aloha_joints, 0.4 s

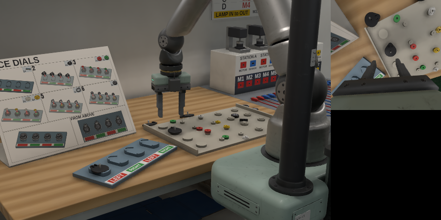R joints 3 24 12 120 -8 37 34, 469 57 86, 1 0 -100, -34 -94 0, 56. Torso joints 509. Base. Camera -608 863 507, 77 -56 -29, -59 -81 0
[0.047, 0.414, 0.210, 2.089, -0.142, 0.646, 0.602, 0.51, 0.509, 0.000, 0.000, 0.000]

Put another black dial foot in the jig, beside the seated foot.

[0.077, 0.476, 0.183, 2.077, -0.149, 0.597, 0.579, 0.51, 0.509, 0.000, 0.000, 0.000]
